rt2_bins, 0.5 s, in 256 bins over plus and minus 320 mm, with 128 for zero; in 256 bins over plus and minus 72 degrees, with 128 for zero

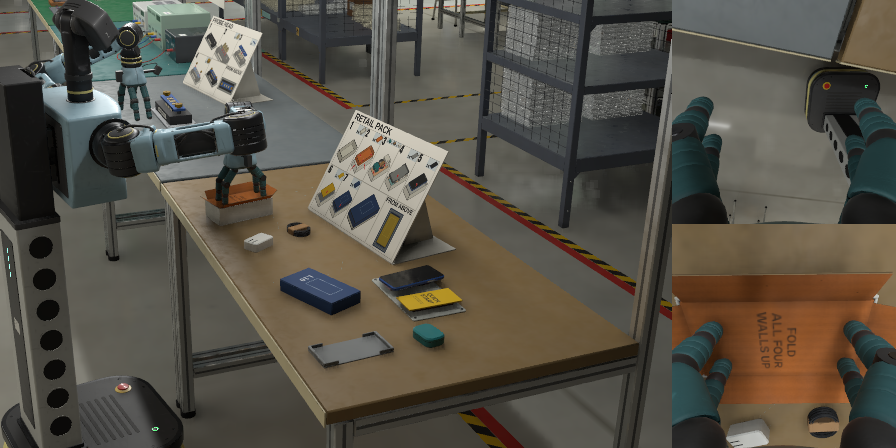R 440 -77 62, 0 0 -100, 100 2 0, 99, tips 19 -58 132, 19 57 132, -19 58 132, -19 -57 132. L 330 387 197, 0 0 -100, 0 -100 0, 112, tips 19 66 131, 19 -66 131, -19 -66 131, -19 66 131. Base. Camera -647 -2248 962, 50 78 -38, 84 -54 1

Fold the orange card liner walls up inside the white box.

0 127 129 123 128 128 128 24 128 127 128 128 129 128 128 130 128 128 126 128 128 128 128 128 128 128 0 128 128 128 128 128 128 128 128 128 128 128 128 128 128 128
